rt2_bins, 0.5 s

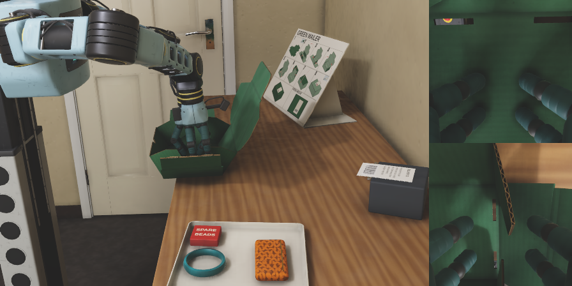R 437 -116 74, 10 1 -99, 7 -100 0, 48, tips 18 -32 131, 19 32 131, -19 32 131, -19 -32 131. L 397 50 16, 1 0 -100, 100 4 1, 29, tips 19 24 130, 19 -21 129, -19 -22 129, -19 23 130. Base. Camera 530 -1318 534, -4 94 -34, 100 3 -5

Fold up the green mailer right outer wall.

0 128 128 128 127 129 128 173 128 134 129 128 123 128 128 123 128 128 133 128 128 128 128 128 128 128 163 128 128 128 128 128 128 128 128 128 128 128 128 128 128 128
